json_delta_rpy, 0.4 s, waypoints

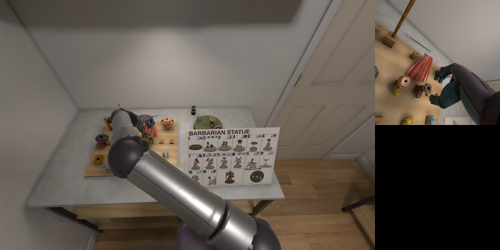R 616 353 119, -7 -25 -97, 97 -25 0, 41, tips 15 19 124, 24 75 126, 6 75 125, -10 40 66, -21 39 60. Base. Camera 21 154 828, 66 -2 -75, -3 -100 0

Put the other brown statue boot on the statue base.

{"arm": {"position": {"x": -0.2, "y": -0.7, "z": -7.0}, "grip": 0.46, "thumb": {"thumb_x": 0.0, "thumb_y": -2.0, "thumb_z": 0.0}, "index": {"index_x": 0.0, "index_y": 2.0, "index_z": 0.0}, "middle": {"middle_x": 0.0, "middle_y": 1.0, "middle_z": 1.0}, "ring": {"ring_x": -0.1, "ring_y": 0.0, "ring_z": -0.3}, "little": {"little_x": 0.3, "little_y": -0.1, "little_z": 0.1}}, "base": {"forward": 0.0, "left": 0.1, "turn_left": 0.0}}
